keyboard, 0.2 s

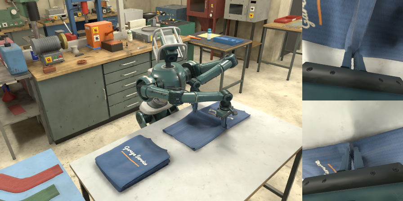R 427 874 1259, 6 100 4, -79 7 -61, 8. L 275 875 1452, 6 100 3, -79 6 -61, 7. Base. Camera 1724, -2 48 88, 100 4 0

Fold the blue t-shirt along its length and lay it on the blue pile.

R> d11 r15 w9 i2 l2 x1 L> d12 r14 w8 i1 l2 x1
